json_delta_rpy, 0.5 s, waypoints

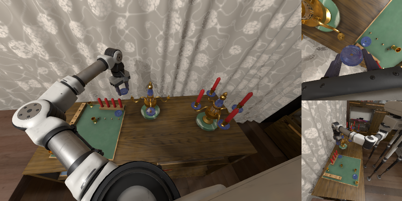R 786 -10 984, -1 -3 -100, -55 84 -2, 53. Base. Camera 246 -23 1444, 66 -20 -73, -29 -96 0

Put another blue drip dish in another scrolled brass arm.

{"arm": {"position": {"x": -7.2, "y": -33.2, "z": -10.0}, "rotation": {"roll": -0.7, "pitch": 0.2, "yaw": -4.7}, "grip": 0.44}}
